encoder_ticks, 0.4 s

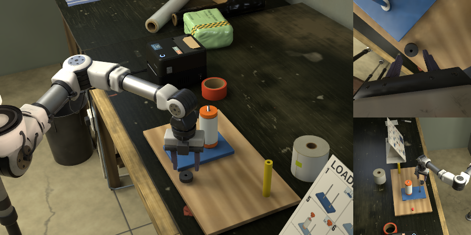R joints -66 96 90 110 84 88 -118, 701 95 79, 0 0 -100, 97 -26 0, 54. Torso joints 611. Camera 605 -952 995, 6 82 -57, 99 -11 -6
1291,3142,3069,3296,3007,3054,705,54,611

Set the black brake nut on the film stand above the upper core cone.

1291,3136,3078,3299,3016,3046,704,54,611
